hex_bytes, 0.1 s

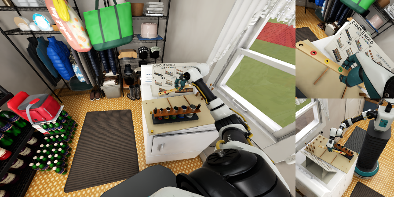R 244 456 598, 0 100 1, -37 -1 93, 19, tips 15 30 124, 24 64 125, 6 65 125, -10 42 56, -22 42 51. Base. Head -26 43. Camera 1555, 1 69 73, 100 -2 0

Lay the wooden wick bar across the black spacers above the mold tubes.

7F57FF805800800800F418008008008008008008008008008008008008008008007F88377EC800800
